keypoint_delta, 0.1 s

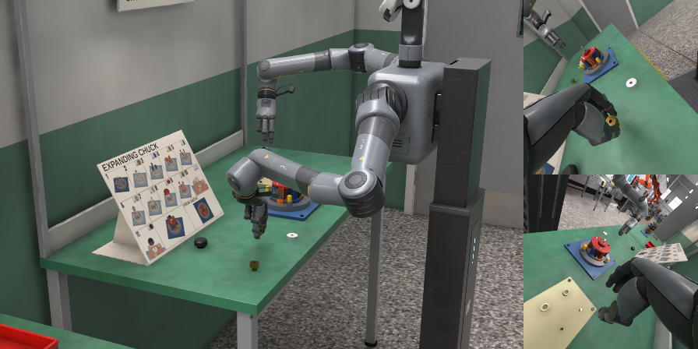R 28 641 2439, 1 100 0, -13 0 -99, 40, tips 17 18 124, 26 75 125, 6 75 125, -13 40 66. L -11 758 1846, 0 100 0, -22 0 -98, 16, tips 17 -32 123, 25 -64 125, 6 -65 124, -13 -42 57. Base. Camera 813, 0 31 95, 100 0 0

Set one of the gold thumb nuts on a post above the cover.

R500500500501500505500500496t500500500i500500500m500500500r500500500 L502493506503500514496500486t502482494i499510497m500509497r500500500 B500500500
